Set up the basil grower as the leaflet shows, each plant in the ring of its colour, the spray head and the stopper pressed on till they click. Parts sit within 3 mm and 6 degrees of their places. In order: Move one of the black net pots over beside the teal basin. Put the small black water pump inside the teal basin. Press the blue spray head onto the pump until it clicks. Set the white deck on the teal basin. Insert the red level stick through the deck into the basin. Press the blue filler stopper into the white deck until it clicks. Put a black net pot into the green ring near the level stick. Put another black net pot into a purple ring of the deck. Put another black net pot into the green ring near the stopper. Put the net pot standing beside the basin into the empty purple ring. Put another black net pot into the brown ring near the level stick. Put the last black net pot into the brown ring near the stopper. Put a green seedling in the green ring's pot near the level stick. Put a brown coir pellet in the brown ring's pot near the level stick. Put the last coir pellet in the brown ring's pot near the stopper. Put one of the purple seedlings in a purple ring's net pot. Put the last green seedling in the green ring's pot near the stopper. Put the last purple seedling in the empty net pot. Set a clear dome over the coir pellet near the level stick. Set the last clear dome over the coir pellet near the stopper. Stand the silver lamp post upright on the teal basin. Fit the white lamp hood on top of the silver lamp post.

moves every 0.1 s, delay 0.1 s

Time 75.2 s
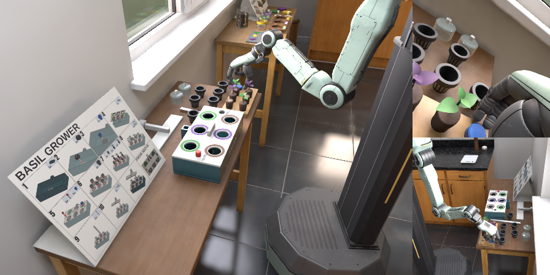C537 R539671575500600500412500548037t520528649i531584649m508584650r487548580e621643505

hold
Rt500501500m500499500
Rt500504500i500496500m500495500
hold
Rt500505500m500495500
Rt500504500i500497500m500495500
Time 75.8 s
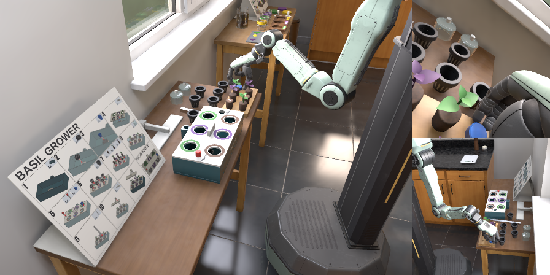C537 R539671575500600500412500548031t520530649i531581650m508580650r487548580e621643505

Rt500504500i500497500m500495500
Rt500501500i500497500m500495500
Rt500499500i500499501m500501500
Rt500505499i500499500m500498499r500500499
Rt500511498i499497499m500496498r500500497
R500499500t501515496i499495498m500493497r500500496
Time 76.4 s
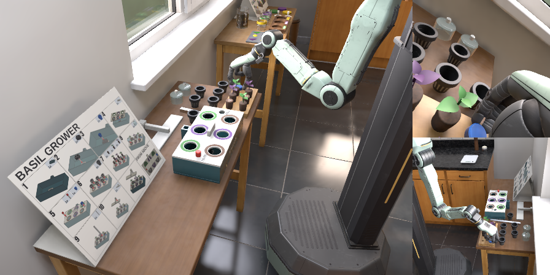C537 R539671575500600500412500548027t520532649i531578650m508577650r487548580e621643505

R500489500t501513497
R500477499t501513497i500494499m500492498r500500496
R499463497500497500500
R497453494500494500500r500500497
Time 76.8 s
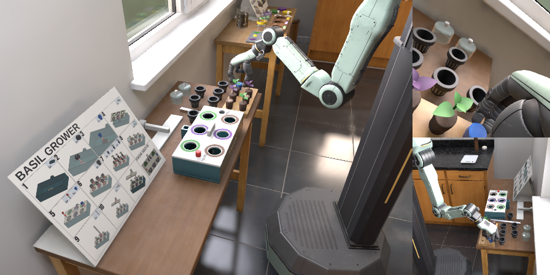C537 R539666575500600500412500548024t520534649i531578650m508576650r487548575e620643506

R495451486500492500500r500501497
R492454477500491500500
R489462467499491499500m499493497r500501497
R486472459499491499500
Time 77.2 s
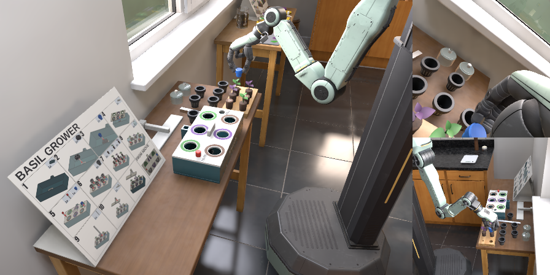C537 R537645569499600501408499538024t520534649i531578650m509576650r487549571e614641512

R484482453499491500500r500501497
R483491449499491500500
R484499448499491500500
R484505449499491500500r500502499
